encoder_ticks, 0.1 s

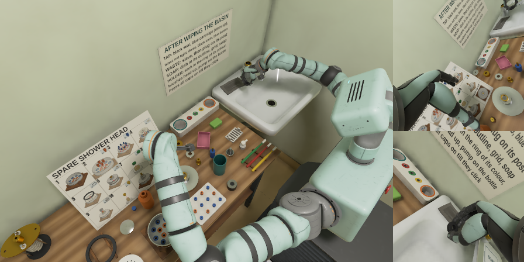R joints 73 57 -38 96 86 -100 74, 629 -215 170, -1 0 -100, 100 5 -1, 17, tips 13 24 104, 20 54 105, 6 52 105. L joints 73 99 -33 99 129 -89 32, 520 382 314, 0 0 -100, -94 34 0, 81, tips 13 10 103, 18 -89 104, 3 -90 105. Torso joints 168. Base. Camera 135 566 968, 45 -39 -80, -69 -72 -4
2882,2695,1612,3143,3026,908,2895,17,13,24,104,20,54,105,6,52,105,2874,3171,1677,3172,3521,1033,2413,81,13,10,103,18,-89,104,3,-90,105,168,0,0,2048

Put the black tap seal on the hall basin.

2902,2698,1639,3013,3025,949,2763,2,14,34,102,19,49,103,6,47,103,2875,3171,1677,3172,3521,1032,2414,81,13,10,103,18,-89,104,3,-90,105,168,0,0,2048
